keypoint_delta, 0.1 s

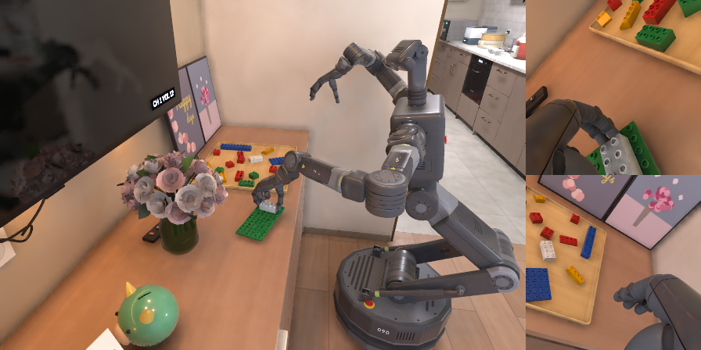R 274 396 1457, 0 100 0, -90 0 43, 96, tips 15 -12 123, 21 106 124, 4 106 125, -13 107 122, -28 104 102. L 21 647 989, 0 100 -1, 89 0 -45, 57, tips 14 -12 124, 23 -84 125, 6 -84 125, -10 -43 56, -22 -42 51. Base. Camera 692, 0 47 88, 100 0 0

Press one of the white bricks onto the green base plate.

R500500500500500500500500500 L508500542486500505514500496t503463491i499519498m499520495r500501500l501500500
